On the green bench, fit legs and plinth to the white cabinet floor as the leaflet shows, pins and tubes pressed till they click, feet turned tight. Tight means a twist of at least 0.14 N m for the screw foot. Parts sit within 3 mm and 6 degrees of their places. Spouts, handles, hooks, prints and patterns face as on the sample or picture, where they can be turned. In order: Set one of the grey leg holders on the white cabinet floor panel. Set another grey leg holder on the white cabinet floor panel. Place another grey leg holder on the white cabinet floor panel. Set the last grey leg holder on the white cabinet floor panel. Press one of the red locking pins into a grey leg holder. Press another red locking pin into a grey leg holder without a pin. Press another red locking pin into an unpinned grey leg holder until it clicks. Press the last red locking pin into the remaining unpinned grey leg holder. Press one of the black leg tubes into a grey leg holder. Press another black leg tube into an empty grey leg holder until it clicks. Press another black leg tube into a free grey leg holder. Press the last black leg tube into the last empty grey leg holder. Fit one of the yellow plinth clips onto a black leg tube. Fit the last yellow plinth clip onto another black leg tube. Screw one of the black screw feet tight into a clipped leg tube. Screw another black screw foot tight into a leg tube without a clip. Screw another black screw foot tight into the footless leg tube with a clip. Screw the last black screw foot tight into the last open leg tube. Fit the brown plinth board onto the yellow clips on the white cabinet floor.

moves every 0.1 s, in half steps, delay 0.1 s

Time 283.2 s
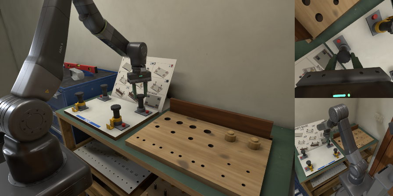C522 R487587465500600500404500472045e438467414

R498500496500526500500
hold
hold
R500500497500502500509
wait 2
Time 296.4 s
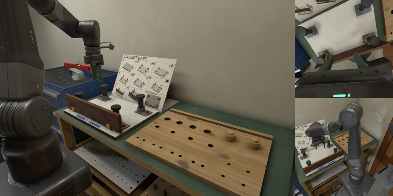C522 R436562462500600500555500417066e411453388

R510484510500466500500
R505492503500484500500
hold
hold
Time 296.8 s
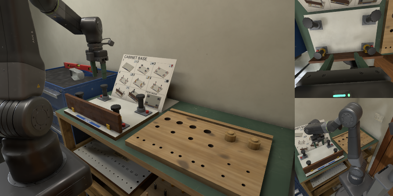C522 R439558464500600500576500436066e412453389

hold
hold
hold
R500498497
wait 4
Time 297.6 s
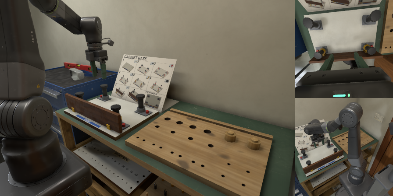C522 R439558464500600500576500435066e412453389

hold
hold
hold
hold
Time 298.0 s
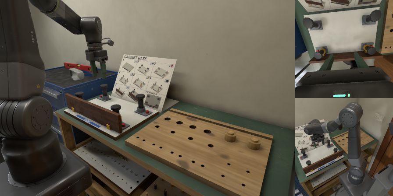C522 R439558464500600500576500435066e412453389

hold
hold
hold
hold
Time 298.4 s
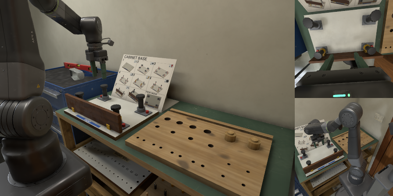C522 R439558464500600500576500435066e412453389

done
